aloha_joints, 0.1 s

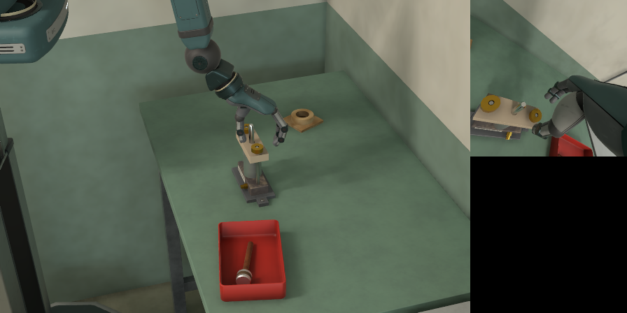R joints 7 59 112 -28 0, 577 -47 162, 0 0 -100, 99 -12 0, 59, tips 15 10 124, 24 84 125, 6 84 125. Torso joints 936. Base. Camera 577 -1511 1090, -3 83 -55, 100 1 -4
[0.120, 1.027, 1.949, -0.480, -0.002, 0.61, 0.015, 0.010, 0.124, 0.024, 0.084, 0.125, 0.006, 0.084, 0.125, 0.936, 0.000, 0.000, 0.000]

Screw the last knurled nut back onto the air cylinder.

[0.097, 0.897, 2.015, -0.416, 0.000, 0.62, 0.015, 0.009, 0.124, 0.024, 0.084, 0.125, 0.006, 0.085, 0.125, 0.936, 0.000, 0.000, 0.000]
